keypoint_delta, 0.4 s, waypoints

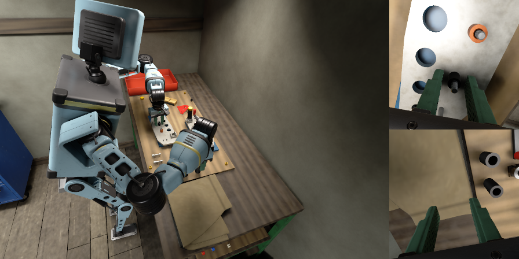R 84 700 557, 1 100 0, -34 0 94, 41. L -152 838 971, 0 100 0, -87 0 -49, 30. Base. Camera 903, 6 67 74, 100 -9 0

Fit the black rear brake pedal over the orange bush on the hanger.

R452526529 L491456527485499498516499501 B500500500
